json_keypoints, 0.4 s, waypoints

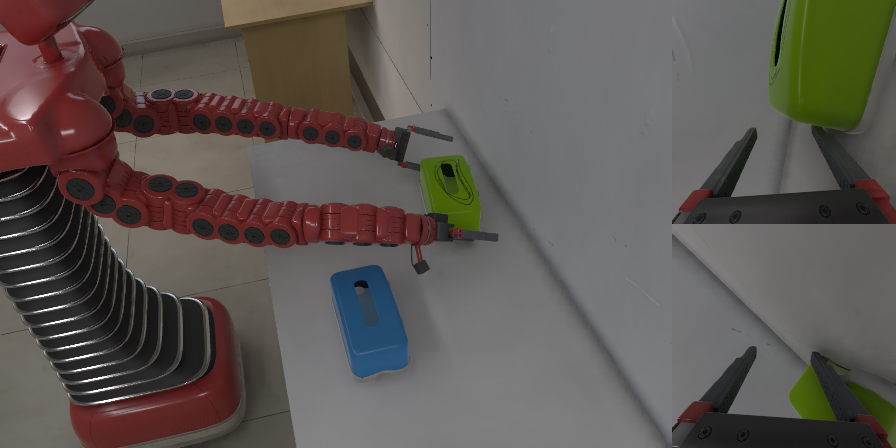R 920 -362 42, 91 5 -42, -31 75 -58, 79. L 935 -58 60, 90 -34 -27, -37 -26 -89, 80. Camera 486 -1340 1033, 9 75 -66, 98 -20 -10
{"right": {"points": [811.7, -367.4, 93.0, 935.8, -399.0, 71.2, 904.9, -324.1, 13.5]}, "left": {"points": [827.2, -16.9, 92.5, 917.1, -70.7, 15.6, 953.6, -44.4, 104.6]}}

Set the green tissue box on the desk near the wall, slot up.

{"right": {"points": [810.8, -377.8, 99.4, 935.2, -408.3, 77.2, 903.4, -332.5, 20.2]}, "left": {"points": [827.4, -5.4, 99.3, 916.8, -60.5, 22.7, 953.7, -33.4, 111.6]}}
